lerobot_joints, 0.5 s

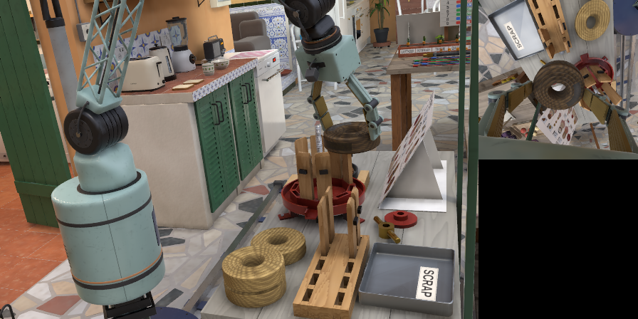R joints 45 24 108 28 43 -86, 626 -435 318, 32 14 -94, -36 93 1, 137. Torso joints 42. Base. Camera 13 -1497 690, 27 91 -33, 94 -32 -13
{"j1.pos": 44.6, "j2.pos": 24.5, "j3.pos": 108.4, "j4.pos": 28.3, "j5.pos": 42.8, "j6.pos": -86.1, "grip.pos": 78, "t1.pos": 42.0, "forward.pos": 0.0, "left.pos": 0.0, "turn_left.pos": 0.0}

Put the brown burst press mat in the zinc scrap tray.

{"j1.pos": 49.8, "j2.pos": 30.6, "j3.pos": 104.1, "j4.pos": 28.0, "j5.pos": 36.9, "j6.pos": -76.4, "grip.pos": 73, "t1.pos": 42.1, "forward.pos": -0.1, "left.pos": 0.0, "turn_left.pos": 0.0}
